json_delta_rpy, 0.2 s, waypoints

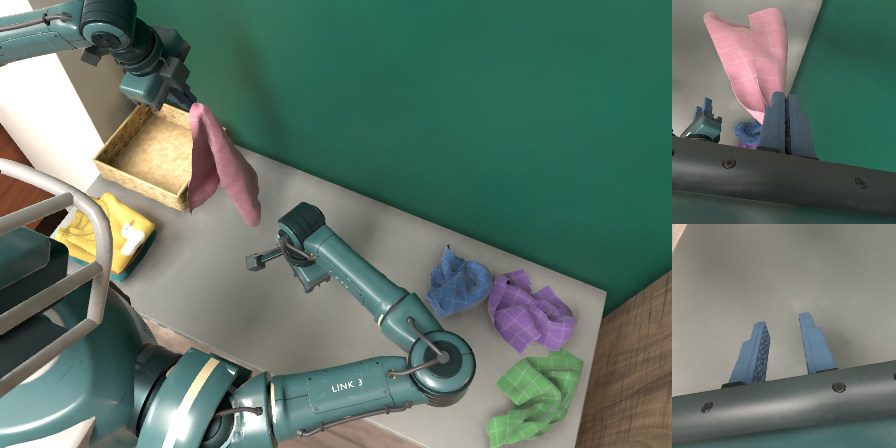R 360 -220 939, 0 0 -100, 56 83 0, 30. L 463 33 1213, 28 -17 -94, 96 3 28, 2. Base. Camera -14 -397 1911, 46 15 -88, 39 -92 5

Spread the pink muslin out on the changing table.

{"right": {"position": {"x": 0.1, "y": -0.3, "z": -0.1}}, "left": {"position": {"x": 0.0, "y": 0.1, "z": 0.1}, "grip": 0.00}, "base": {"forward": 0.0, "left": -0.1, "turn_left": 0.0}}
